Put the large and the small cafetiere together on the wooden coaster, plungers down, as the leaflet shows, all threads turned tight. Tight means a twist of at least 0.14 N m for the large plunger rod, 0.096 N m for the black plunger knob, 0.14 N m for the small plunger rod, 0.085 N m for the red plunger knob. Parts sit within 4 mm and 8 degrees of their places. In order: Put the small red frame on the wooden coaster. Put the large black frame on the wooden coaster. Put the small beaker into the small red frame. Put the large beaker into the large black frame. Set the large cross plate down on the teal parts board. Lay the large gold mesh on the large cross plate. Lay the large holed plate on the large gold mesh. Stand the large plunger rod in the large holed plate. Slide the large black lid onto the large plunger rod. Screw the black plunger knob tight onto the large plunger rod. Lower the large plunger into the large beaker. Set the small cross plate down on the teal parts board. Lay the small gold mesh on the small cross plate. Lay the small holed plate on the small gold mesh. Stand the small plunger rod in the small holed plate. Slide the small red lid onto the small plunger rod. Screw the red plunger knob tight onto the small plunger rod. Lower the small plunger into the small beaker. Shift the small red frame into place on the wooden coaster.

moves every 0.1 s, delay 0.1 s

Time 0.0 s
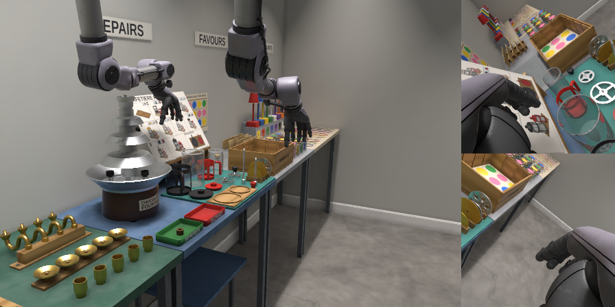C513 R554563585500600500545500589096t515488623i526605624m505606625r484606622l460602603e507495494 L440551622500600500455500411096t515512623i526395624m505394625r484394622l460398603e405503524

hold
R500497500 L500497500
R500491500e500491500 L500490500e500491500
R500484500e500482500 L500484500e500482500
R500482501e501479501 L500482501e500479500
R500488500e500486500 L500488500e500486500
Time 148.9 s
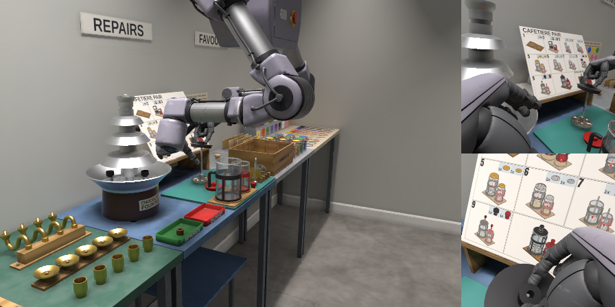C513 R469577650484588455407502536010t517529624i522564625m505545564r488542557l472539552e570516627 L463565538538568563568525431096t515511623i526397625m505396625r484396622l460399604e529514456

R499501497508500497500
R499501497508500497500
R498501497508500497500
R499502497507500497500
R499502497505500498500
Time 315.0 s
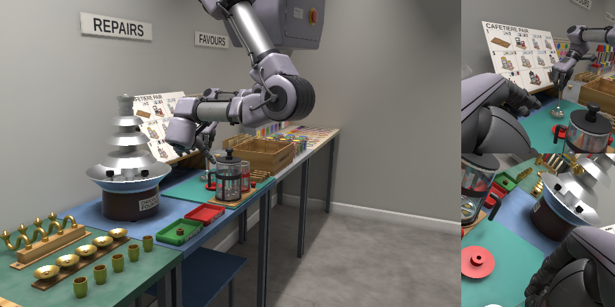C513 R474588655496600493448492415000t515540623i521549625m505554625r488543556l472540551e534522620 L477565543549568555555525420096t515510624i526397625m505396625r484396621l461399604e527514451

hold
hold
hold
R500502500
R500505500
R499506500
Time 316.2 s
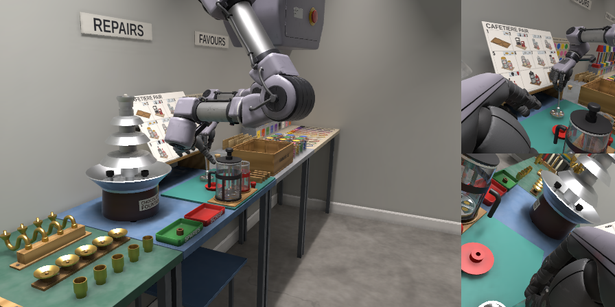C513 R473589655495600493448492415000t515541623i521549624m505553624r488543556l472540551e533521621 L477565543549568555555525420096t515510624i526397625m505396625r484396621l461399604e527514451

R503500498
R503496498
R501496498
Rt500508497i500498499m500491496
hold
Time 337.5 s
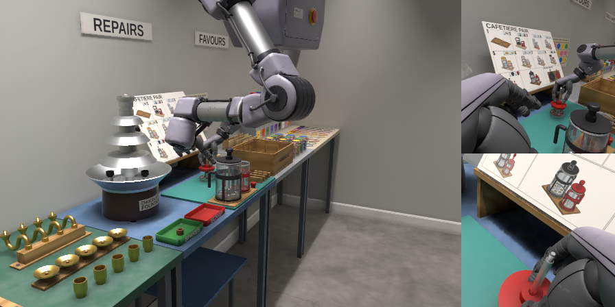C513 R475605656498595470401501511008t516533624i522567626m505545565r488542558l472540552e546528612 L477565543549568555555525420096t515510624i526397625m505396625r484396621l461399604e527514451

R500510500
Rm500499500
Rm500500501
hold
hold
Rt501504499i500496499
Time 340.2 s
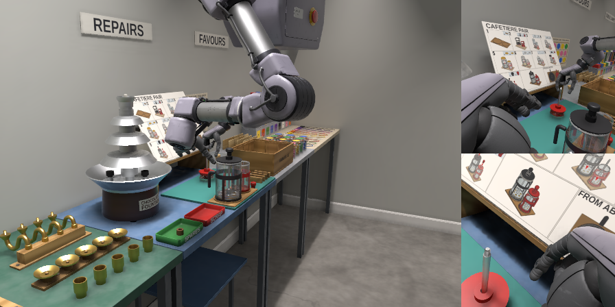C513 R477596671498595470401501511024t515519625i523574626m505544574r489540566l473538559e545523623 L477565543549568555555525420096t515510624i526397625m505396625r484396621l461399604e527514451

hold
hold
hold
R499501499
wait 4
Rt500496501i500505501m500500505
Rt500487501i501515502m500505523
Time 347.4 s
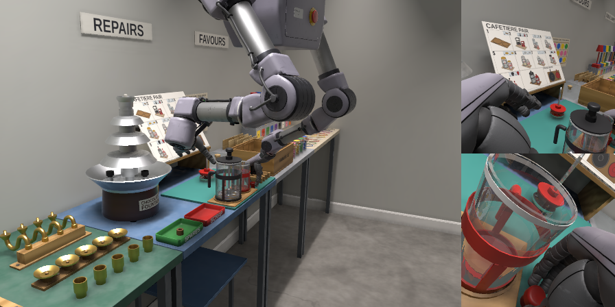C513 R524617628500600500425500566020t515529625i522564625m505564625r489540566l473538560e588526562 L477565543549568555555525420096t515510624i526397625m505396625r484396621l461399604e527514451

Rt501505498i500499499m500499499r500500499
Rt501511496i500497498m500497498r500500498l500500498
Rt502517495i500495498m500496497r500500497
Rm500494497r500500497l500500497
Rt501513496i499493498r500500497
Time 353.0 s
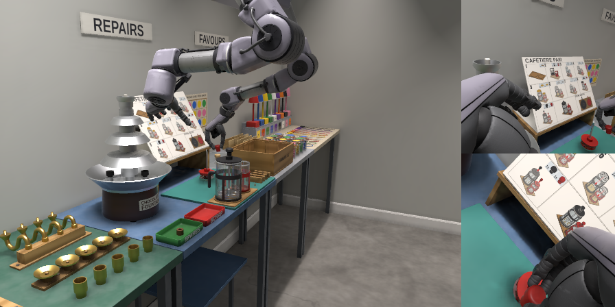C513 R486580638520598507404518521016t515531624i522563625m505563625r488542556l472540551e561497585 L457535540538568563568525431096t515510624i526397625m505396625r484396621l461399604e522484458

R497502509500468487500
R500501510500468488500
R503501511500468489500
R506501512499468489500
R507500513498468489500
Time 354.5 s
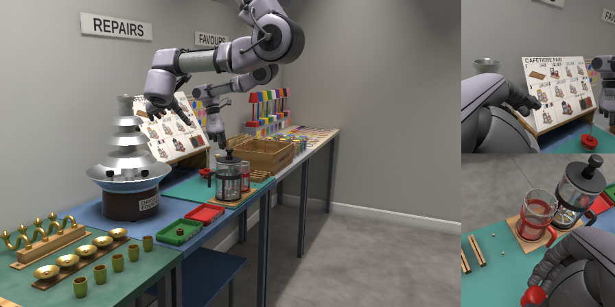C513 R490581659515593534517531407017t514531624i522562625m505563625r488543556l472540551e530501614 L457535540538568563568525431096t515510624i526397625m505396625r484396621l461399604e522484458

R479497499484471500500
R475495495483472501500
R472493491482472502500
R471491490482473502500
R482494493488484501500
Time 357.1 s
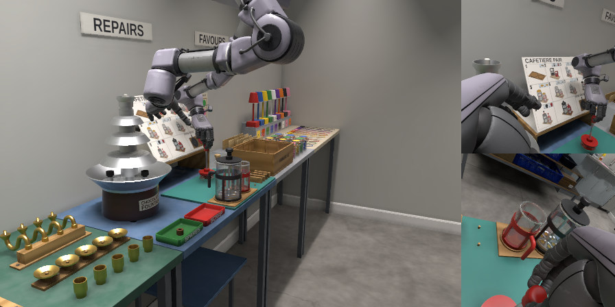C513 R474583655502600502538501407014t513532624i522561624m505563624r488543556l472540551e502494623 L456535540538568563568525431096t515510624i526397625m505396625r484396621l461399604e522484458

R503505497499552500500
R503505497499553501500
R503505497499551501500
R502505497499552501500
R502505497500552501500
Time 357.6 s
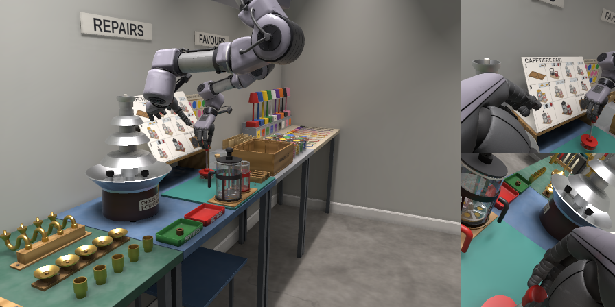C513 R474583655502600499447501415014t513532624i522561624m505563624r488543556l472540551e528497627 L457535540538568563568525431096t515510624i526397625m505396625r484396621l461399604e522484458

R503505497500552500500
R502505497499552500500
R501505497500552501500t509540479
R502505497500552501500
R502505497500549501500
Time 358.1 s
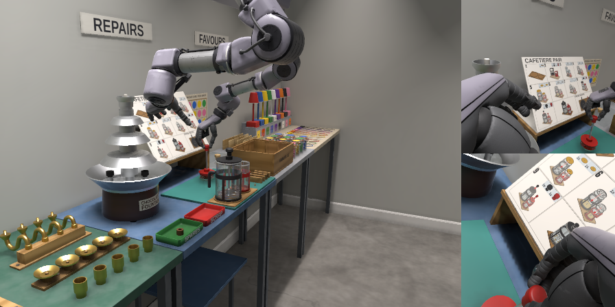C513 R474583655501600498400501496014t514532624i522561624m505563624r488543556l472540551e552497616 L457535540538568563568525431096t515510624i526397625m505396625r484396621l461399604e522484458

R501505498501545500500
R501505497501543500500
R500505497500542500500
R500505497500542500500
R500505498501545500500
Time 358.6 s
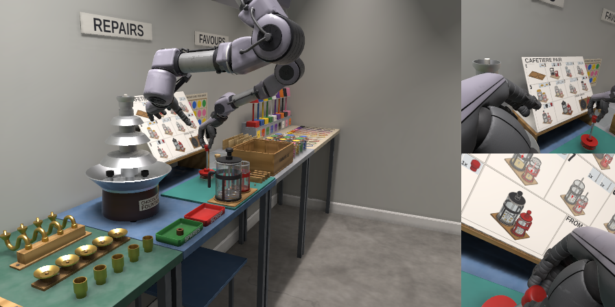C513 R474583655498600498428500570014t514532624i522561624m505562624r488543556l472540551e551501595 L457535540538568563568525431096t515510624i526397625m505396625r484396621l461399604e522484458

R500505498501547499500
R500505498500549499500
R501505499500551500500
R501505499501551500500
R501505499500551499500
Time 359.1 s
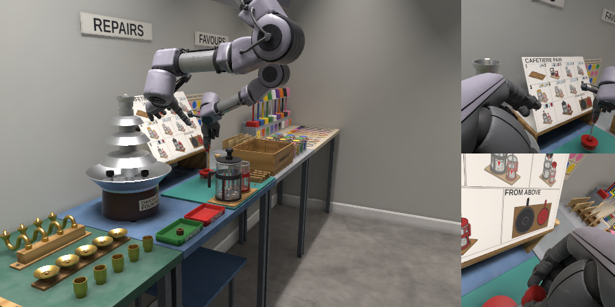C513 R473583655497600500510500600014t514532624i522561624m505562624r488543556l472540551e537504586 L457535540538568563568525431096t515510624i526397625m505396625r484396621l461399604e522484458

R501505499500552499500
R502505499500552499500
R502505498499552499500
R502505498499552499500
R502505498499553499500
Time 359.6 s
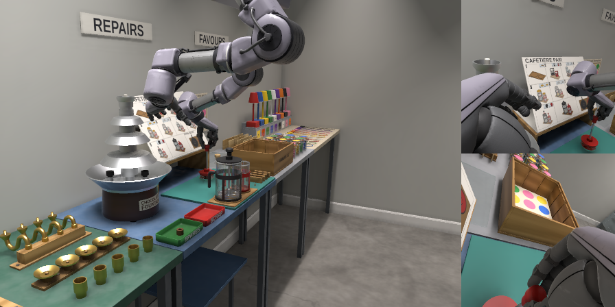C513 R473583655498600503587501549014t515532624i522561624m505562624r488543556l472540551e514504593 L457535540538568563568525431096t515510624i526397625m505396625r484396621l461399604e522484458

R502504498499550499500
R502502499499542499500
R501500500499531499500t506534484i499482493m500484492
R500500500499518499500t502514496i499493498m500493498
Rt500499500i500501500m500499500
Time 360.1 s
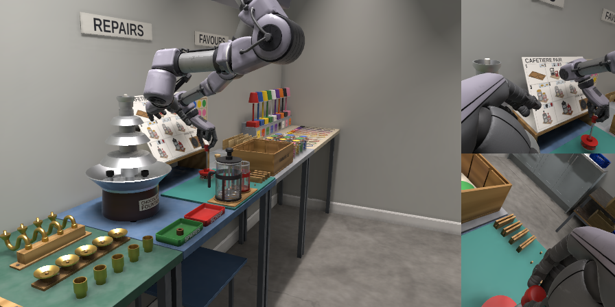C513 R473583655500600503597500477015t515532624i522562625m505562624r488543556l472540551e499498608 L457535540538568563568525431096t515510624i526397625m505396625r484396621l461399604e522484458

R500500499m500501500
Ri500501500
Rt500500499m500501500
Rt500499500i500502500m500502500
Rt500493500i501507500m500507500r500499502l500499502
Rt501491500i501511500m500510500r500499505l500499504
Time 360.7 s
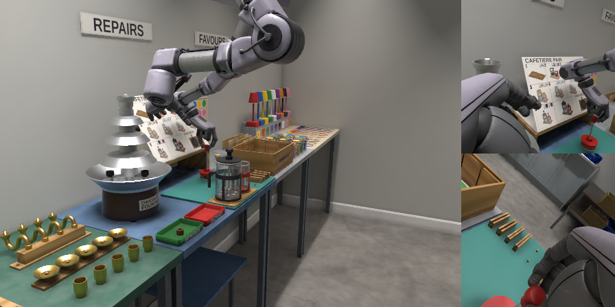C513 R473583655501600502597500475020t514529624i522564625m505565625r488543556l472540551e498498610 L457535540538568563568525431096t515510624i526397625m505396625r484396621l461399604e522484458

Rt501494500i501507500m500507500r500499505l500499504
Rt500498500i500502500m500502500r500499505l500499505
Rt500501500i500498500m500498500r500499505l500499504
R500500500500498500500r500499504l500499504
R500501500500480500500r500499503
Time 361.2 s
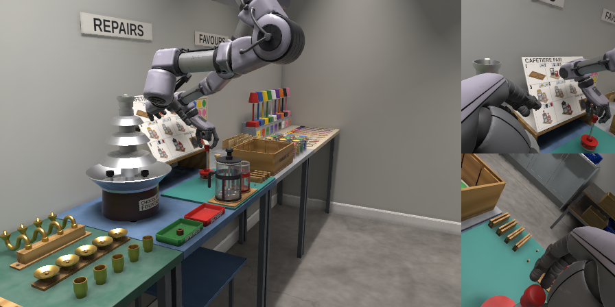C513 R473583655501600502597500475035t515522624i523572625m505572625r488541562l473538557e498498610 L457535540538568563568525431096t515510624i526397625m505396625r484396621l461399604e522484458

R500501500500459500500r500499502
R500501498500449500500
R500500499500446500500
R500500499500446500500
R501500499501445500500
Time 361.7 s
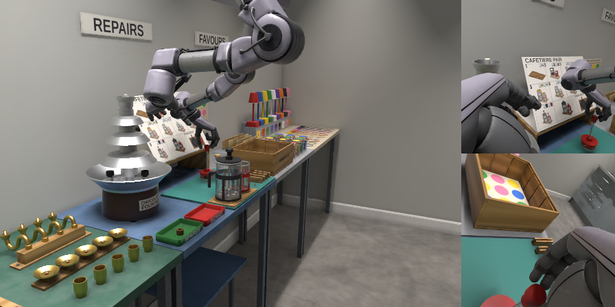C513 R473583655499600502590500543033t515523624i523571625m505571625r489540566l473538559e509503597 L457535540538568562568525431096t515510624i526397625m505396625r484396621l461399604e522484458

R501500499501445501500
R500500499500446501500
R500500500500446501500
R501500500501445501500
R501499500501446501500
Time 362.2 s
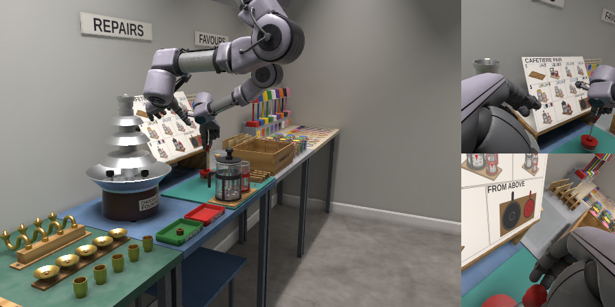C513 R473583655498600499511501599033t515523624i523571625m505571625r489540566l473538559e533504586 L457535540538568562568525431096t515510624i526397625m505396625r484396621l461399604e522484458

R501499500500448501500
R501499500500452501500
R501499501500455501500
R501499501500457501500
R501499501500458501500
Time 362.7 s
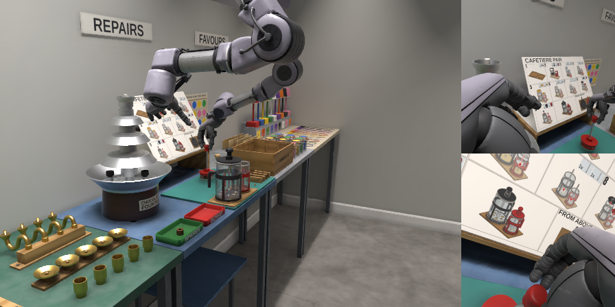C513 R474583654499600498427500569033t515523624i523571625m505571625r489540566l473538559e550501593 L457535540538568563568525431096t515510624i526397625m505396625r484396621l461399604e522484458

R500499500499458500500
R500499501499456500500
R499499501499451501500
R500499501499448500500
R499498501499447500500
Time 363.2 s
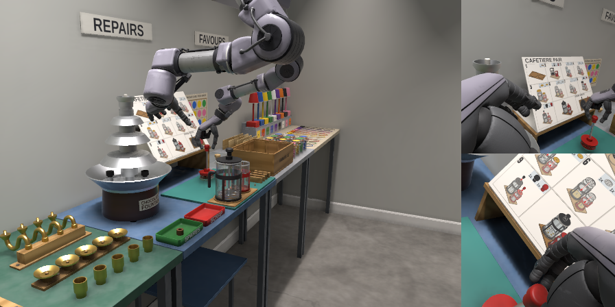C513 R474584654501600499400501493033t515523624i523571625m505571625r489540566l473538559e553497613 L457535540538568563568525431096t515510624i526397625m505396625r484396621l461399604e522484458

R499498501498446500500
R499498502498446500500
R499499501499445500500
R499499500499445500500
R499499500499445499500
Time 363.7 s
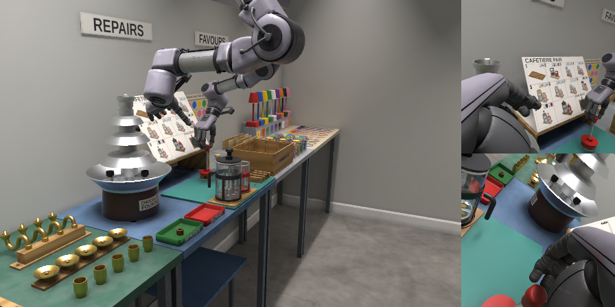C513 R474583655501600500451501413033t515523624i523571625m505571625r489540566l473538559e530497626 L457535540538568563568525431096t515510624i526397625m505396625r484396621l461399604e522484458

R499498501500445499500
R499499500500445499500
R499499500500445498500
R498499500500457498500
R499499500500479499500
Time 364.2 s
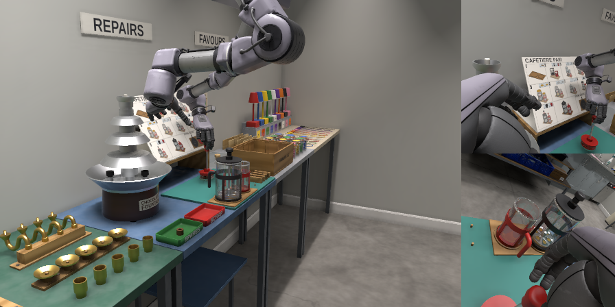C513 R474583655501600501548500412033t515523624i523571625m505571625r489540566l473538559e502494623 L457535540538568563568525431096t515510624i526397625m505396625r484396621l461399604e522484458

hold
hold
hold
R500499499499500501500
R501499499t500501500m500499500
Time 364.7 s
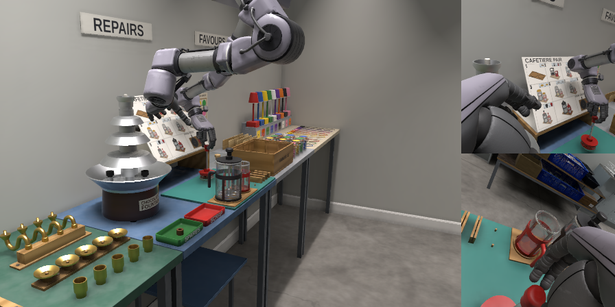C513 R474583655502600501563500423033t515523624i523571625m505571625r489540566l473538559e499494621 L457535540538568563568525431096t515510624i526397625m505396625r484396621l461399604e522484458

R501500500499500501500t500505500i500496500m500496500
R500500500
Rt500505500m500496500
Rt500504500i500496500m500496500
Rt500504500i500496500m500496500
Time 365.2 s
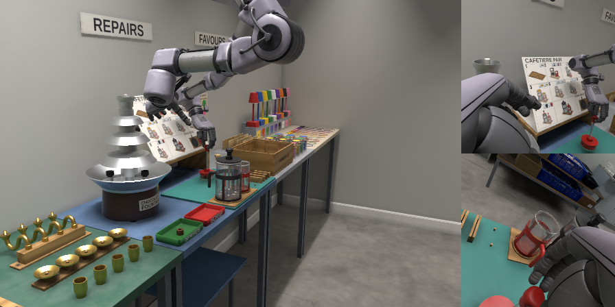C513 R474583655500600500564500423025t515527624i522567625m505567625r489540566l473538559e500495621 L457535540538568563568525431096t515510624i526397625m505396625r484396621l461399604e522484458

Rt500504500m500496500
Rt500499500i500496500m500496500
Rt500501499i500501500m500500501
Rt501518494i499493498m500494497r500500499l500500499
Rt504534486i499486495m500487493r500500497l500500497
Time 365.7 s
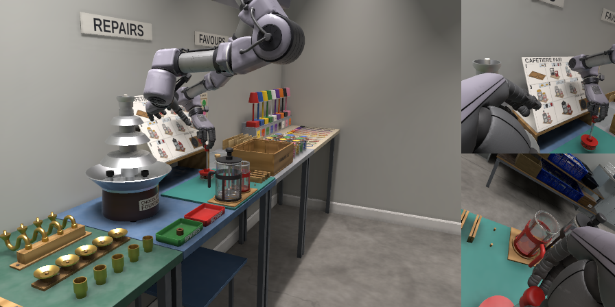C513 R474583655500600500564500423019t515529624i522564625m505563626r489540566l473538559e500495621 L457535540538568563568525431096t515510624i526397625m505396625r484396621l461399604e522484458

Rt505542478i498479491m500480489
R500500500500502500500t505539480r500500497
R500502499500511500500i498478491r500500497l500500498
R501505499500523500500t506538480m500479489l500500498
R502505499500537500500r500500497l500500498
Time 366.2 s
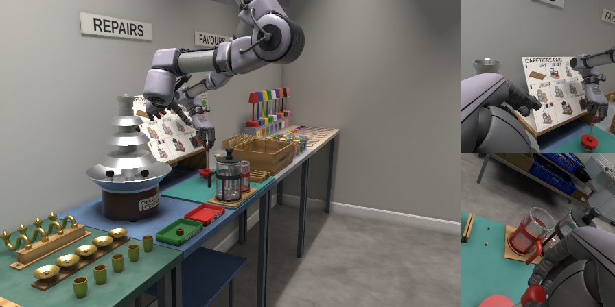C513 R474583655500600500555500416014t513533623i522562625m505563625r489540561l473538556e501494622 L456535540538568563568525431096t515510624i526397625m505396625r484396621l461399604e522484458

R503505498500549500500i498480492r500501497l500501498
R503505497500553500500
R502504497500555501500t508539479r500501497l500501498
R502505497499555501500
R502505497499554501500
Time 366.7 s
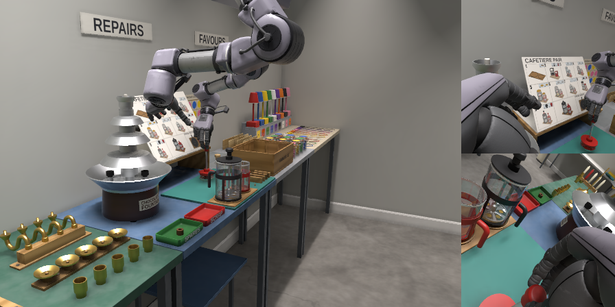C513 R474583655500600501467501406014t514533623i522562624m505563624r488541557l473539553e522496626 L457535540538568563568525431096t515510624i526397625m505396625r484396621l461399604e522484458

R502505498500554501500r500501499l500501499
R502505497500554501500
R502505498500555501500
R502505498500554500500
R502505498500551500500
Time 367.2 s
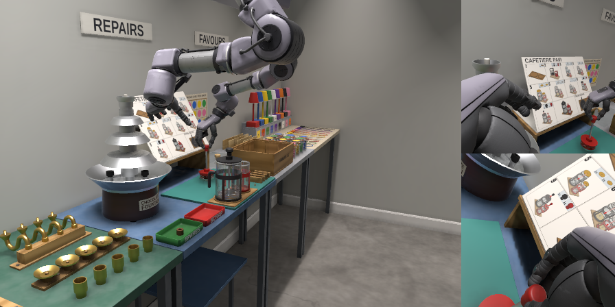C513 R474583655501600500403501477014t514533623i522562625m505563624r488542556l472540551e549497618 L457535540538568563568525431096t515510624i526397625m505396625r484396621l461399604e522484458

R501505498500548501500
R502505498501544500500
R502505498501543500500
R501505497501540500500
R501505498501541500500
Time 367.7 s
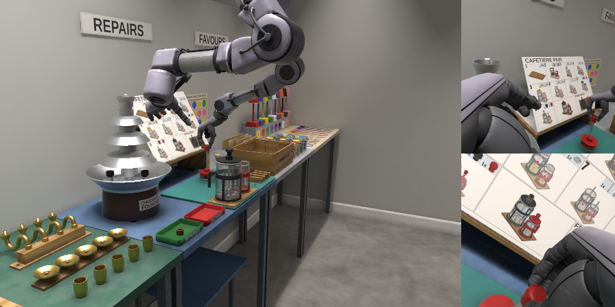C513 R474583655500600499418500558014t514533623i522562625m505563624r488542556l472540551e552500598 L457535540538568563568525431096t515510624i526397625m505396625r484396621l461399604e522484458

R500505498500542500500
R501505498500543499500
R502505499500549499500
R501505499501553499500t509539480r500501500l500501499
R502505499501556499500
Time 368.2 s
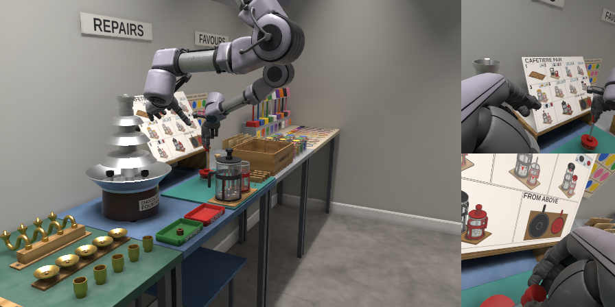C513 R474583655499600499487500599014t514533623i522562625m505563624r488542556l472540551e541503587 L457535540538568563568525431096t515510624i526397625m505396625r484396621l461399604e522484458

R502505498500555499500
R502505498499554499500
R502505498499555499500
R502505498499554498500
R503505498499554498500
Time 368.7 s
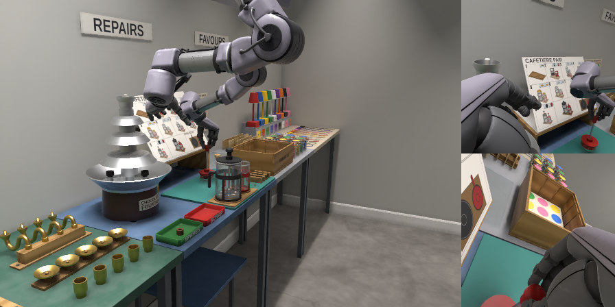C513 R473583655498600500578501563014t517533624i522563625m505561624r488543556l472541551e517504592 L456535540538568563568525431096t515510624i526397625m505396625r484396621l461399604e522484458

R503504498499555499500t504539479i498479491m500482491
R503503498499550499500
R502501499499539498500
R501500499499527499500t503525490i499487496m500488495
R501500499499513499500t501504499i500498499m500498499
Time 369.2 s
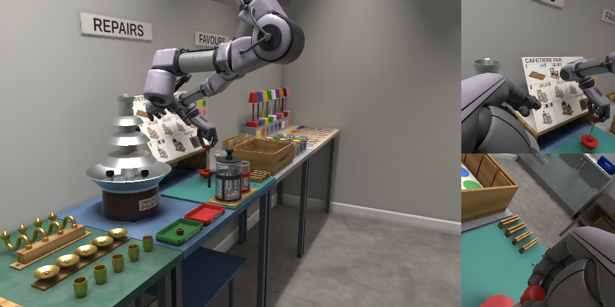C513 R474583655500600501598501482014t516533624i522563625m505562624r488543556l472541551e500499608 L456535540538568563568525431096t515510624i526397625m505396625r484396621l461399604e522484458

Rt501500500i500501500m500500499
Rt500499500
R500500500i500501500m500500499
Rt500500499m500501500
Rt500497499i500504500m500504500
Rt499491500i501508500m500509501r500498504l500498503
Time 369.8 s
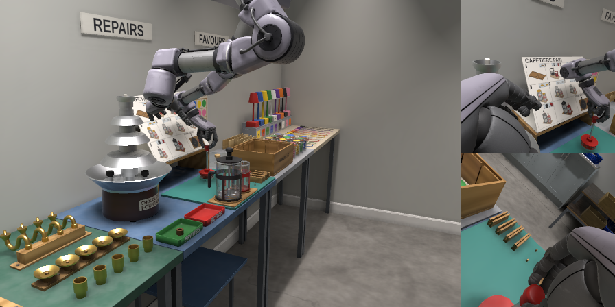C513 R474583655500600500597500475020t517530624i522565625m505564624r488543556l472541551e499498610 L457535540538568563568525431096t515510624i526397625m505396625r484396621l461399604e522484458

Ri501508500r500499505l501497505
Rt499495501i500504500m500504501r500499505l501498506
R500500500500492500500i500499500r500499505l500499505
R500501500500472501500t499501500m500499500r500499505l500500504
R500501499500454501500r500498504
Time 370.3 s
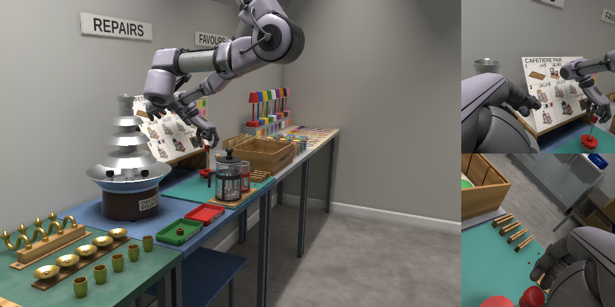C513 R474583656500600500599500485035t516522624i523572625m505572625r489541563l473538557e499498610 L456535540538568563568525431096t515510624i526397625m505396625r484396621l461399604e522484458

R500501499500446500500
R500500500501445500500
R500500500501446500500
R500500499501446500500
R499500499501445500500
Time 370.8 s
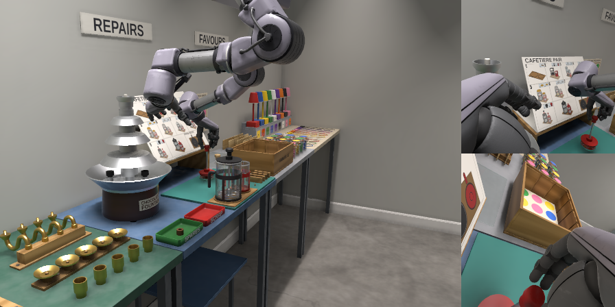C513 R474583655500600499568500573033t515523624i523571625m505571625r489540566l473538559e515504593 L457535540538568562568525431096t515510624i526397625m505396625r484396621l461399604e522484458

R500500499500444501500
R501500500500446501500
R501500501501447501500
R500500500500447501500
R500499499500449501500
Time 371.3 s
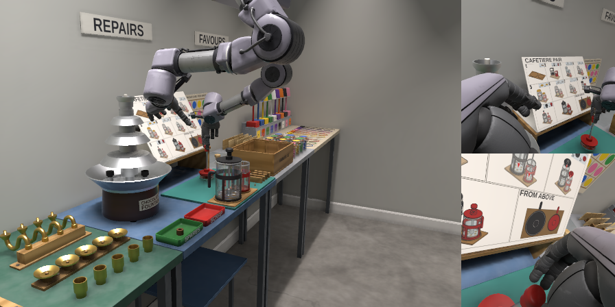C513 R474583655501600500473501596033t515523624i523571625m505571625r489540566l473538559e539504587 L457535540538568562568525431096t515510624i526397625m505396625r484396621l461399604e522484458

R500498500500454501500
R500499500500456501500
R500500501499458501500
R500500501499459501500
R500499500499458501500
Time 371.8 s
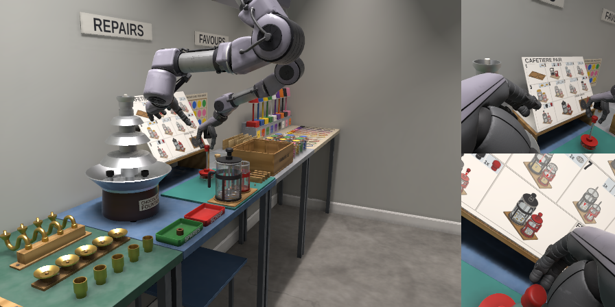C513 R474584655501600500411501545033t515523624i523571625m505571625r489540566l473538559e552501597 L457535540538568563568525431096t515510624i526397625m505396625r484396621l461399604e522484458

R500499500499455500500
R500499500499452500500
R499498501499449501500
R499498500498447501500
R499499500498445500500
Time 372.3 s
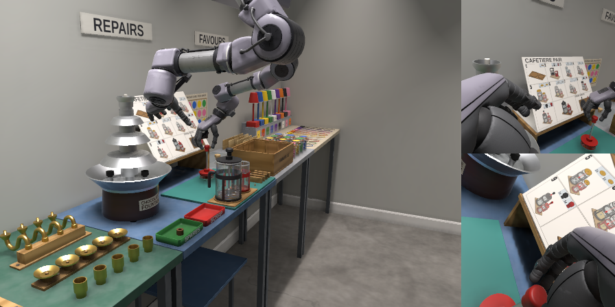C513 R474584655500600501409501459033t515523624i523571625m505571625r489540566l473538559e550497618 L457535540538568563568525431096t515510624i526397625m505396625r484396621l461399604e522484458

R499499500499446500500
R500499500499445500500
R500499501499445499500
R499499500499445499500
R499498500499445499500
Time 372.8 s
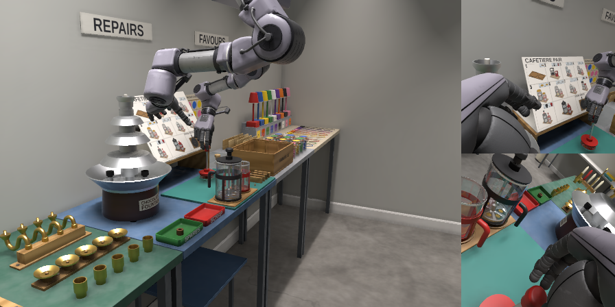C513 R474584655499600501486501401033t515523624i523571625m505571625r489540566l473538559e523496627 L457535540538568563568525431096t515510624i526397625m505396625r484396621l461399604e522484458

R500499500500446498500
R500499500500447498500
R499499499500463499500
R500499499500485499500
hold
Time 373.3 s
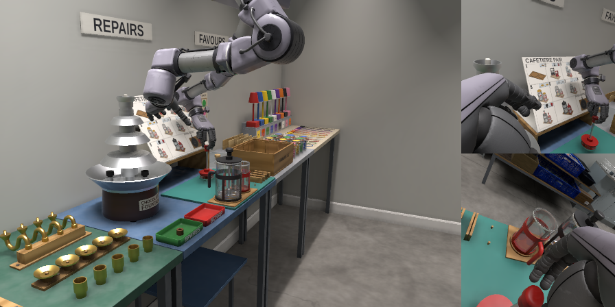C513 R474583655499600499563500422033t515523624i523571625m505571625r489540566l473538559e501494621 L456535539538568562568525431096t515510624i526397625m505396625r484396621l461399604e522484458

hold
hold
Rt500503500i500497500m500496500
Rt500504500m500495500
Ri500496500
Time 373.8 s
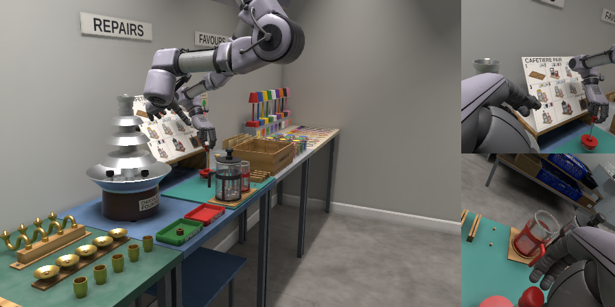C513 R474583655500600500563500423030t515524624i522569625m505569625r489540566l473538559e500494621 L457535540538568563568525431096t515510624i526397625m505396625r484396621l461399604e522484458

Rt500503500i500496500m500495500
Rt500503500m500495500
Rt500503500i500496500m500495500
Rt500504500i500496500m500495500
Rt500499500m500495500
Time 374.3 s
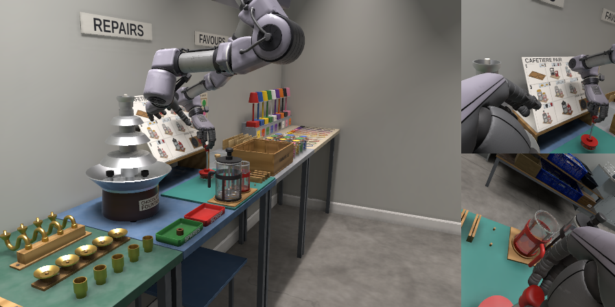C513 R474583655500600500563500423020t515528624i522564625m505562625r489540566l473538559e500494621 L457535540538568563568525431096t515510624i526397625m505396625r484396621l461399604e522484458

Rt501500500i500501500m500499500
R500500500t501514496i500495498m500495497r500500499
Rt503532488i499487495m500488493r500500497l500500498
Rt504538483i499482493m500483491
R500502500501509500500r500500497l500500497
